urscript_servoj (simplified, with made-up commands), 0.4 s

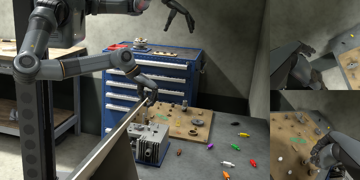R joints -8 54 -15 128 29 -63 33, 487 -286 88, 0 1 -100, 99 12 0, 0, tips 17 40 122, 24 58 124, 6 53 124, -13 41 58. L joints 80 39 -57 104 55 -95 74, 606 -12 363, 0 0 -100, -100 0 0, 96, tips 17 13 122, 29 -106 123, 6 -107 125, -18 -107 121. Torso joints 746. Base. Camera 523 -1417 522, -7 95 -32, 99 9 4
right: servoj([-0.1368, 0.9413, -0.2662, 2.2378, 0.5031, -1.1028, 0.5799])
right: rq_move(255)
right: set_thumb([0.017, 0.040, 0.122])
right: set_index([0.024, 0.058, 0.124])
right: set_middle([0.006, 0.053, 0.124])
right: set_ring([-0.013, 0.041, 0.058])
left: servoj([1.4031, 0.6808, -0.9894, 1.8083, 0.9539, -1.6604, 1.2837])
left: rq_move(0)
left: set_thumb([0.017, 0.013, 0.122])
left: set_index([0.029, -0.106, 0.123])
left: set_middle([0.006, -0.107, 0.125])
left: set_ring([-0.018, -0.107, 0.121])
set_torso([0.746])
set_base([0.000, 0.000, 0.0000])

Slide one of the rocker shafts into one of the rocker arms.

right: servoj([-0.1375, 0.9539, -0.2503, 2.2499, 0.5283, -1.1092, 0.5709])
right: set_thumb([0.018, 0.048, 0.120])
right: set_index([0.024, 0.052, 0.123])
right: set_middle([0.006, 0.051, 0.122])
right: set_ring([-0.013, 0.042, 0.057])
set_base([0.000, 0.000, -0.0002])
